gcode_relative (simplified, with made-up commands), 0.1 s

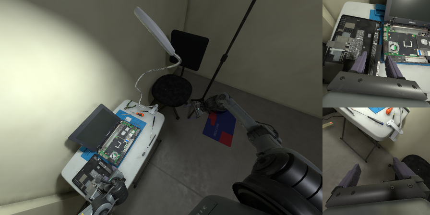R 431 -457 86, 43 56 -71, 90 -25 35, 94. L 395 216 85, 63 25 -73, 37 -93 0, 54. Base. Camera 215 -39 861, 42 -30 -86, -58 -81 0

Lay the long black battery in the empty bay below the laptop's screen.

G4 P0
